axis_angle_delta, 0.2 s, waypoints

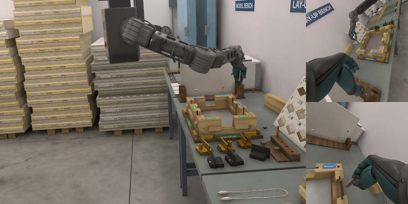R 645 -71 209, 0 0 -100, 76 64 0, 0, tips 15 38 124, 24 53 125, 6 54 125, -10 42 58. L 412 334 296, 0 0 -100, -64 77 0, 53, tips 15 -13 124, 23 -80 125, 6 -81 126, -10 -40 66. Base. Camera -177 -1660 657, 18 94 -30, 98 -21 -6

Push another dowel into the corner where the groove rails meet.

right position: 0.2 8.8 0.2; rotation: -0.01 0.02 1.00 9.3; gripper: 0.1; thumb: 0.1 0.6 -0.2; index: -0.1 -0.4 -0.1; middle: 0.1 -0.2 -0.1; ring: 0.0 0.0 0.1
left position: 0.0 0.0 0.0; gripper: 5.2; thumb: 0.0 0.0 0.0; index: 0.0 0.0 0.0; middle: 0.0 0.0 0.0; ring: 0.0 0.0 0.0
base: -0.1 0.0 0.0
